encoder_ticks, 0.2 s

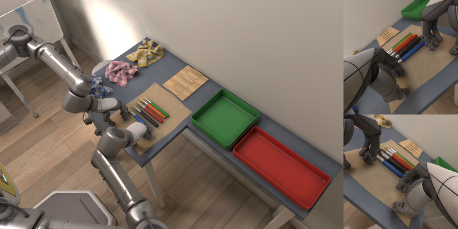R joints 47 56 -70 131 23 -73 82, 555 -136 17, 3 8 -100, 98 18 4, 33, tips 15 27 134, 25 76 135, 6 76 135, -11 77 131. L joints 77 40 -81 112 -139 71 -91, 555 -1 17, 3 -9 -100, -98 17 -4, 36, tips 14 -25 134, 25 -77 135, 7 -77 135, -11 -77 131. Torso joints 629. Base. Camera 336 -660 968, 35 44 -83, 72 -69 -7
2587,2690,1246,3544,2312,1221,2976,33,15,27,134,25,76,135,6,76,135,-11,77,131,2924,2504,1125,3321,467,2855,1014,36,14,-25,134,25,-77,135,7,-77,135,-11,-77,131,629,0,0,2048

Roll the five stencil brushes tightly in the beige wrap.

2581,2688,1244,3539,2303,1225,2976,36,14,25,135,25,76,135,7,76,134,-11,76,131,2921,2502,1122,3321,460,2855,1015,39,13,-23,134,25,-77,135,7,-77,135,-11,-76,131,628,0,0,2048
